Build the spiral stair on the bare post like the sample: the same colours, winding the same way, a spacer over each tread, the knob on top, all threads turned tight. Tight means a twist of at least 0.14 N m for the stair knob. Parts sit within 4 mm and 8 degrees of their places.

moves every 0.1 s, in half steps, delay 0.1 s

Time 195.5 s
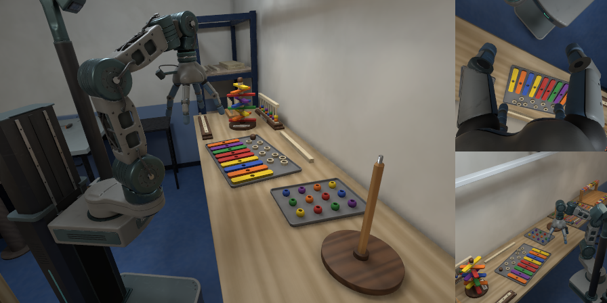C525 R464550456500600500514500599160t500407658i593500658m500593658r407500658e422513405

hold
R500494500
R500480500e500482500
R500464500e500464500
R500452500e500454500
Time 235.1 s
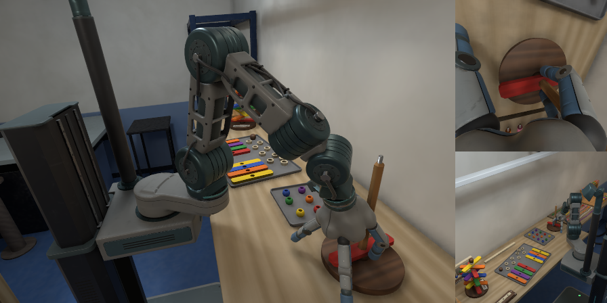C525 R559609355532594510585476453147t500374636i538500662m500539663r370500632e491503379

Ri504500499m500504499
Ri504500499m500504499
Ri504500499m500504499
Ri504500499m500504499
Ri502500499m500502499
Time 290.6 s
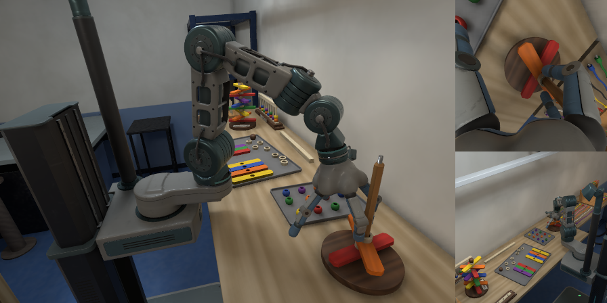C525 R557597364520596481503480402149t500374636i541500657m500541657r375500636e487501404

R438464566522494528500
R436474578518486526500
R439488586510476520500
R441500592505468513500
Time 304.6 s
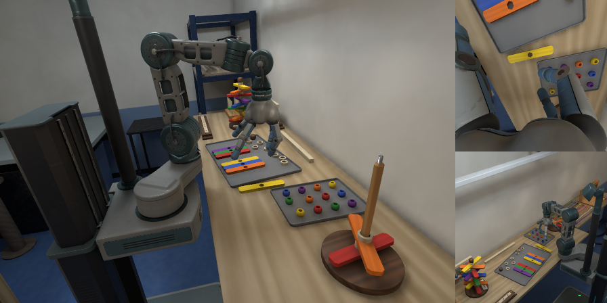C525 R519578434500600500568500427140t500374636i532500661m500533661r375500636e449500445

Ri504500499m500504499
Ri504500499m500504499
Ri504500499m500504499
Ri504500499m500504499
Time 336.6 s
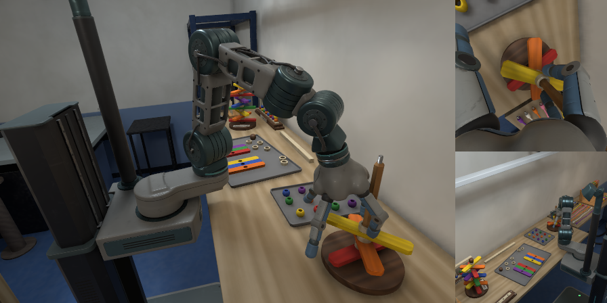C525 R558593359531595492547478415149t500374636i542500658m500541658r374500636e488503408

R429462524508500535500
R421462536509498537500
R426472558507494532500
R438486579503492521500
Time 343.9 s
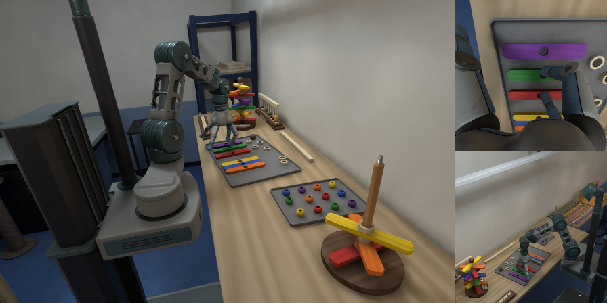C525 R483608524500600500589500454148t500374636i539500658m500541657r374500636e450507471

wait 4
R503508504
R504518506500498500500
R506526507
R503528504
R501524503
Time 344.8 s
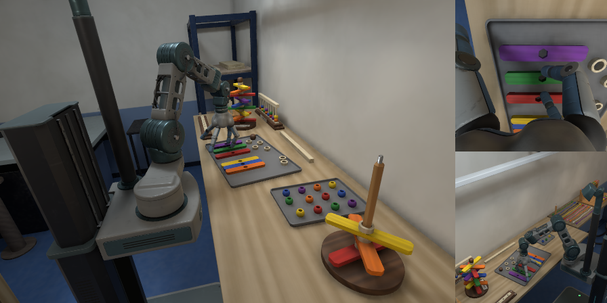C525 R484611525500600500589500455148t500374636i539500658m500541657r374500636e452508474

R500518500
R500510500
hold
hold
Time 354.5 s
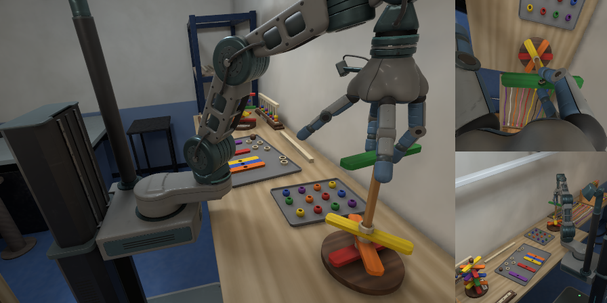C525 R560548355500600500592500460139t500374636i533500664m500531663r374500636e504507393

R500520500
R500516500
R500510500
hold
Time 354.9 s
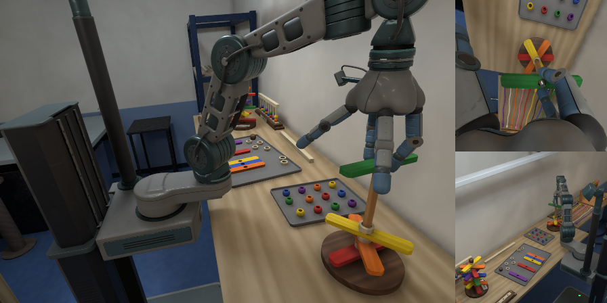C525 R560552355500600500592500460139t500374636i532500664m500531663r374500636e503507394

hold
hold
R500514500
R500532500
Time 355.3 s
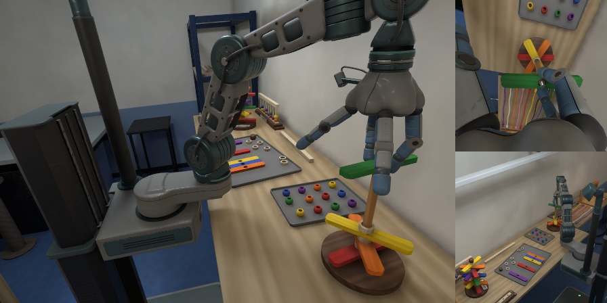C525 R560553355500600500592500460139t500374636i532500664m500531663r374500636e502507394

R500556500
R500572500e484490501
R500574500e481488493
R498562499502500496500e484492492
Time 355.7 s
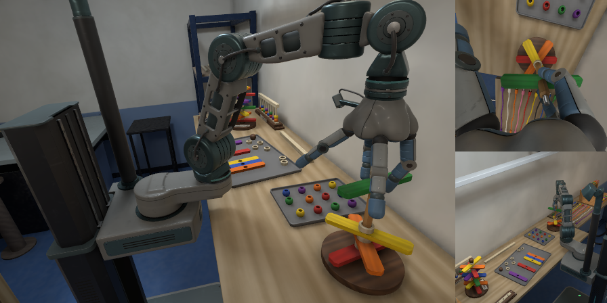C525 R560565355500600500592500460139t500374636i532500664m500532663r374500636e501506396

R497542501505500489500
R496528498506500483500
R493522497508500477500
R495522497510500474500
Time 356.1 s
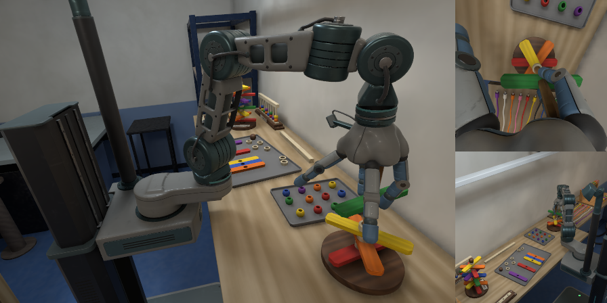C525 R560574355508600503592493460139t500374636i532500664m500531663r374500636e497504394

R495520497512500475500
R495520497512500475500
R496522498510500478500
R497526501508500484500
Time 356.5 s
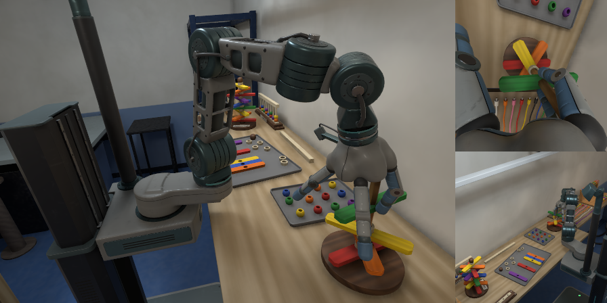C525 R559578355526596510589480459139t500374636i532500664m500532663r374500636e491503393

R498540499504500491500
R500552500
R500546500
R499532502
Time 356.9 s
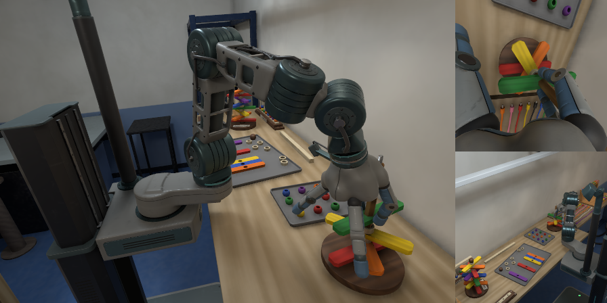C525 R559587355532594513588476459139t500374636i532500664m500532663r374500636e490503392

hold
R500504500
hold
hold
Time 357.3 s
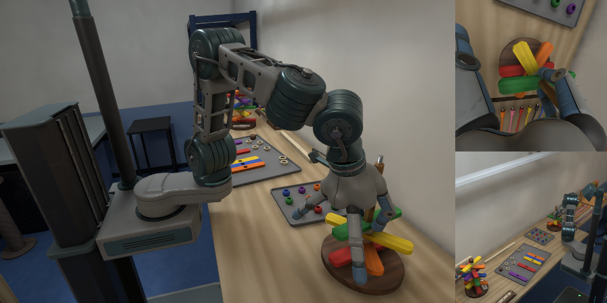C525 R559590355532594513588476459139t500374636i532500664m500532663r374500636e491503391

hold
Ri504500499m500504499
hold
Ri504500499m500504499
Ri504500499m500504499
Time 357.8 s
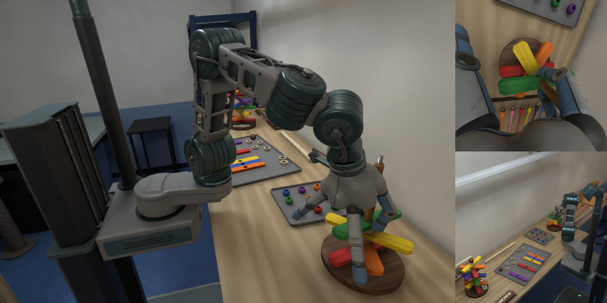C525 R559590355532594513588476459141t500374636i535500664m500534663r374500636e491503391

Ri504500499m500504499
Ri504500499m500504499
Ri504500499m500504499
Ri504500499m500504499
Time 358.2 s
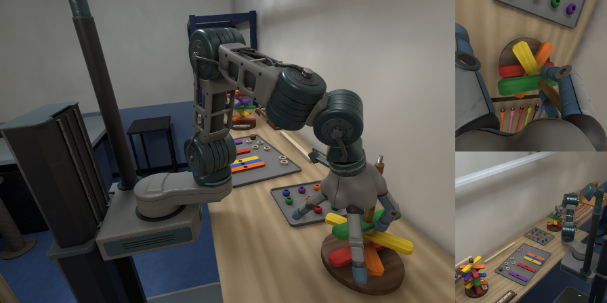C525 R559590355532594513588476459146t500374636i539500663m500538662r374500636e491503391

Ri504500499m500504499
Ri504500499m500504499
Ri504500499m500504499
Ri504500499m500502499
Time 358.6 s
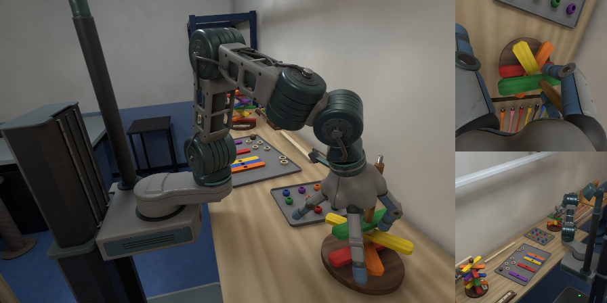C525 R559590355532594513588476459150t500374636i543500662m500543661r374500636e491503391

Ri502500499m500500499
R492496498499500502500i498500498m500496498
R483490494497500507500i496500498
R465480486492500516500i496500497
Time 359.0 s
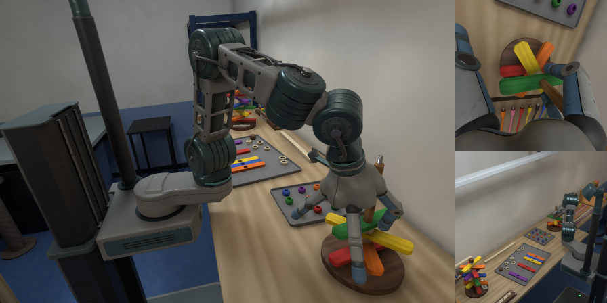C525 R558589354531594512588477459150t500374636i545500660m500543659r374500636e491503392

R447468477489500528500i497500498m500499499
R434462480487500532500
R434464489487502532500
R442474519489502528500
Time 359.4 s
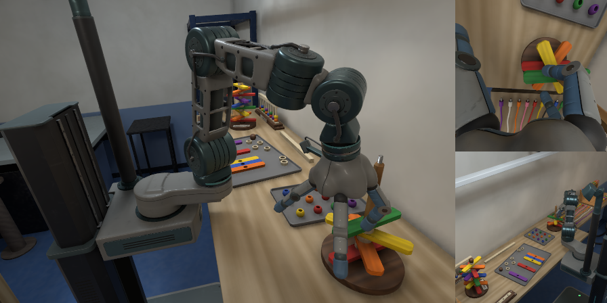C525 R546583350513599505591490460148t500374636i541500658m500541658r374500636e489502395

R457486557492502521500
R471498588496504514500
R484506608498506508500
R493512614498506504500
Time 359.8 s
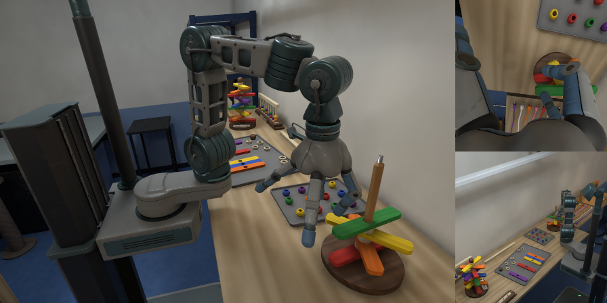C525 R538581363501600500591499458148t500374636i541500658m500541658r374500636e484501406

R494514616499504502500
R492514616502504501500
R492514616502504501500
R493514614502504501500
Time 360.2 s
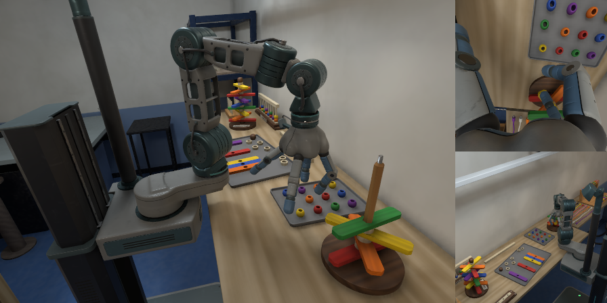C525 R536584387500600500589500454148t500374636i541500658m500541658r374500636e476500420

R492512616500504500500
R493512614500506500500
R494514615
R494514615502504501500
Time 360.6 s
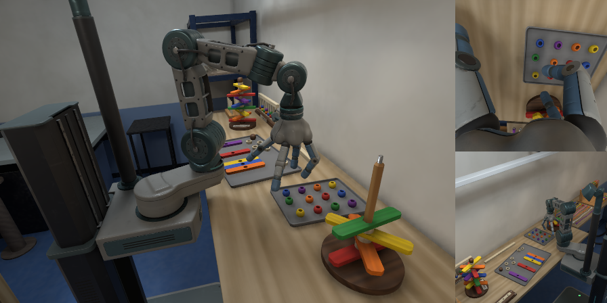C525 R535586411500600499587499451148t500374636i541500658m500541658r374500636e469501429

R493514614502504501500
R492512616503504499500
R492512616503504499500
R493514614502506501500
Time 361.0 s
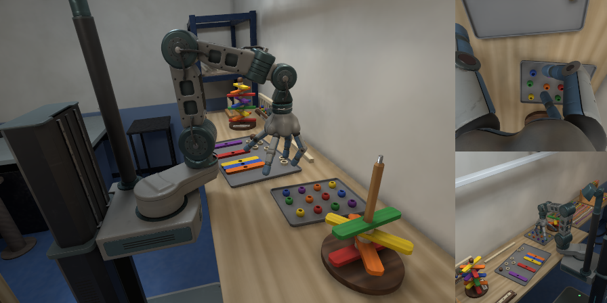C525 R533589435500600500586500448148t500374636i541500658m500541658r374500636e465500434

R494514615
R494514615501504498500
R493512614501504498500
R493512614503504499500
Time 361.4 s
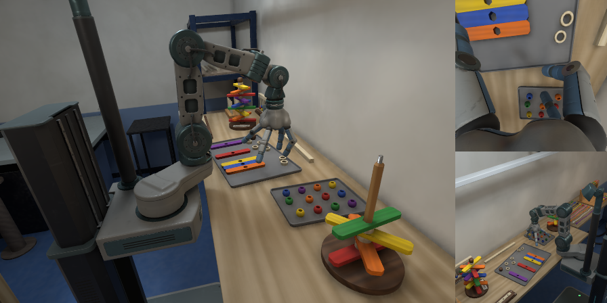C525 R532592459500600499583500445148t500374636i541500658m500541658r374500636e467500440

R494514615503504499500
R494514615502506501500
R493514614
R493514612501504498500
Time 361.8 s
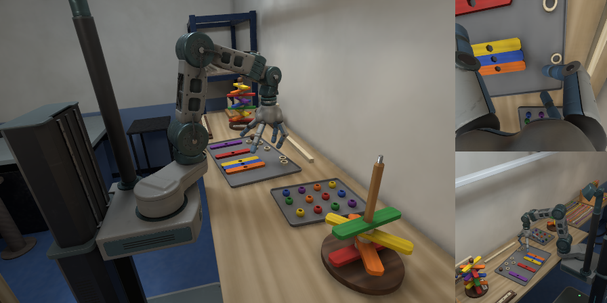C525 R530595483499600499581500442148t500374636i541500658m500541658r374500636e472502449

R495512613501504498500
R495512613503504499500
R495514608503504499500
R496524589503504499500
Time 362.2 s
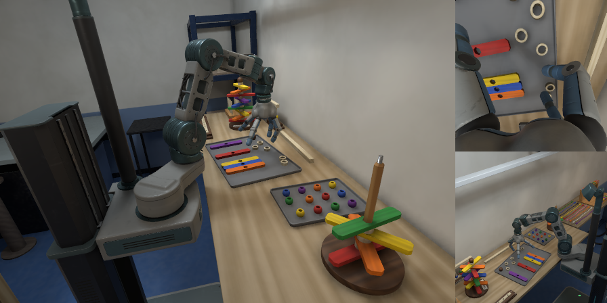C525 R529598507500600499579500439148t500374636i541500658m500541658r374500636e477507462

R498540561
R501546531e510522531
R502538510
R500524500
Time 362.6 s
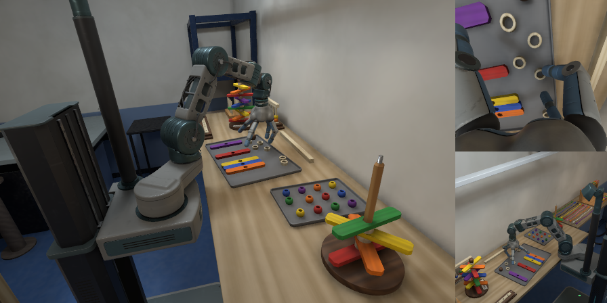C525 R528606518500600500578500438148t500374636i541500658m500541658r374500636e480513471

hold
R501502498500502500500
hold
hold
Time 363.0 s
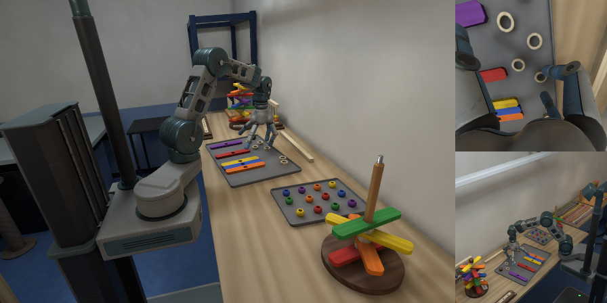C525 R528608518500600500578500437148t500374636i541500658m500541658r374500636e481513472

R501500498
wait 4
R500508500
R500518500
R500526500
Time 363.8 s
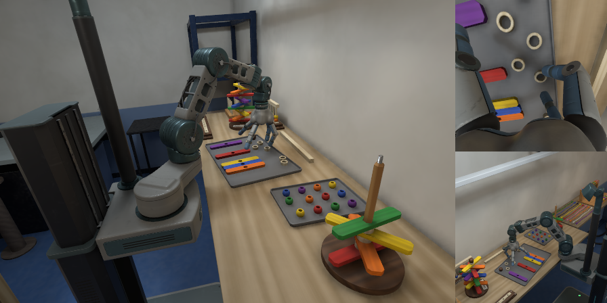C525 R528608518500600500578500437148t500374636i541500658m500541658r374500636e481514472

R501530498
R499526497
R501518498
R500508500
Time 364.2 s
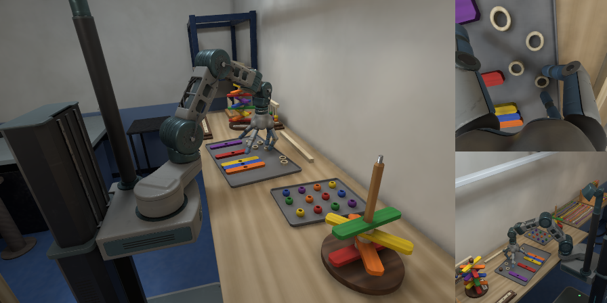C525 R528614518500600500578500437148t500374636i541500658m500541658r374500636e482515474

R500502500
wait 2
Ri497500501m500497501
hold
Ri497500501m500497501
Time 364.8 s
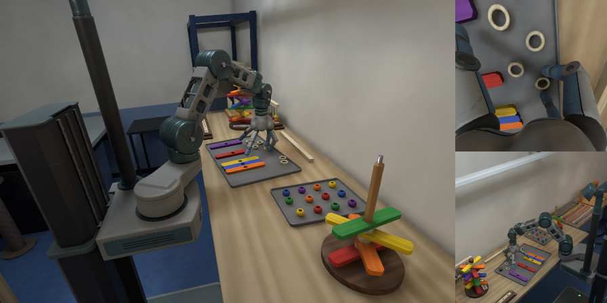C525 R528615518500600500578500437147t500374636i540500658m500540658r374500636e483515474

Ri497500501m500497501
Ri497500501m500497501
Ri497500501m500497501
Ri497500501m500497501
Ri497500501m500497501
Ri497500501m500497501
Ri497500501m500497501
Ri497500501m500497501
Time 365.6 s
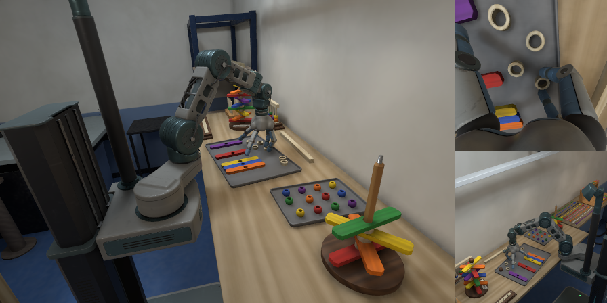C525 R528615518500600500578500437141t500374636i534500660m500533660r374500636e483515474

Ri497500501m500497501
hold
R501492498i497500501m500497501
R500476496
R506460478
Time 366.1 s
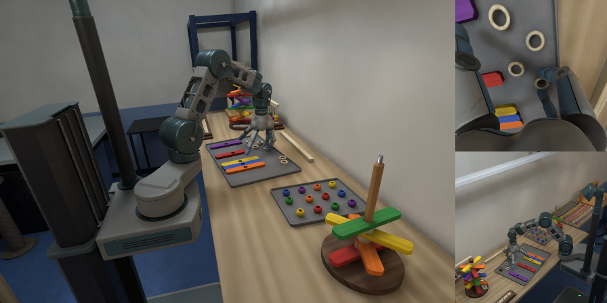C525 R528614518500600500578500437140t500374636i532500662m500532662r374500636e482515474

R510450451i497500500m500497500
R517446426
R521448408
R523452400
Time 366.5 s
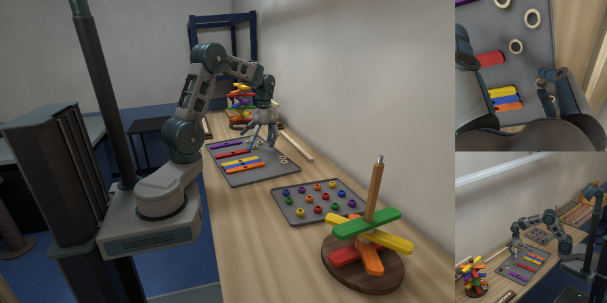C525 R531604507500600500578500438139t500374636i532500663m500532663r374500636e480510466

R524454398
R522452398
R523452400
R524452398
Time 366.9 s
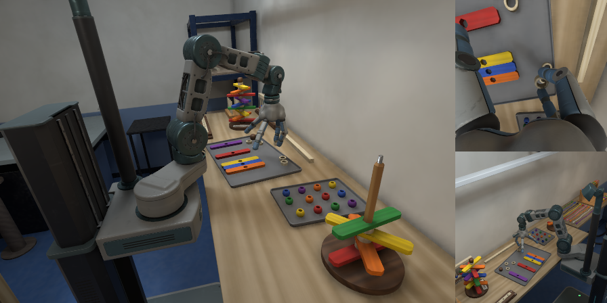C525 R536594486500600501578500437139t500374636i532500663m500532663r374500636e476504454

R524452398
R524452398
R523454400
R523454400
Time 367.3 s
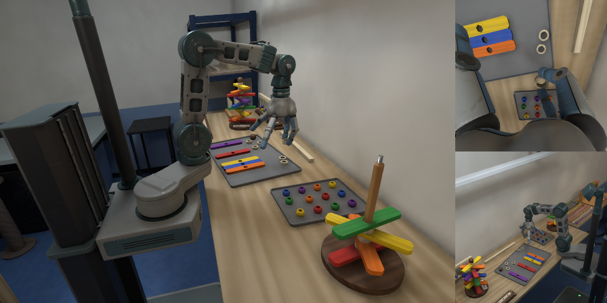C525 R540584464500600501578500437139t500374636i532500663m500532663r374500636e474501444

R524454398e501498474
R524452398
R523452400
R524452398
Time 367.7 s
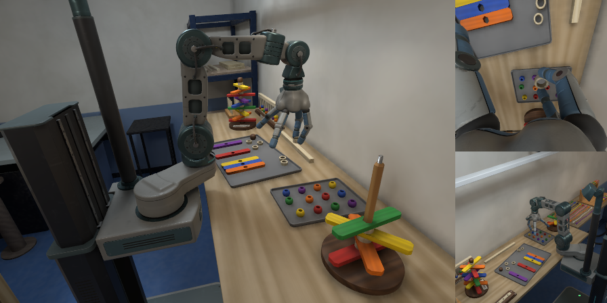C525 R545574443500600501578500438139t500374636i532500663m500532663r374500636e473501437

R524454398
R523454400
R523454400
R521458408
